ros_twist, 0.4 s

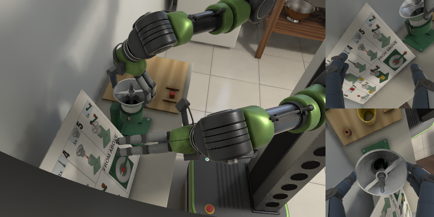R 522 100 187, -1 0 -100, -91 42 0, 92, tips 0 -53 145, 12 56 147, -12 56 147. L 463 298 228, 79 -19 -58, -58 -53 -62, 126, tips 0 75 145, 12 -74 147, -12 -74 147. Base. Camera 444 651 782, -2 -64 -77, -100 -6 7

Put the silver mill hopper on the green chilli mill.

right_twist: {linear: {x: -0.006, y: -0.004, z: 0.043}, angular: {x: 0.00, y: 0.00, z: 0.00}}
right_gripper: {position: 0.094}
right_thumb: {thumb_x: 0.000, thumb_y: -0.023, thumb_z: -0.001}
right_index: {index_x: 0.000, index_y: 0.027, index_z: -0.002}
right_middle: {middle_x: 0.000, middle_y: 0.027, middle_z: -0.002}
left_twist: {linear: {x: 0.001, y: 0.001, z: -0.001}, angular: {x: 0.00, y: 0.00, z: 0.00}}
left_gripper: {position: 0.126}
left_thumb: {thumb_x: 0.000, thumb_y: 0.000, thumb_z: 0.000}
left_index: {index_x: 0.000, index_y: 0.000, index_z: 0.000}
left_middle: {middle_x: 0.000, middle_y: 0.000, middle_z: 0.000}
cmd_vel: {linear: {x: 0.000, y: 0.000}, angular: {z: 0.000}}
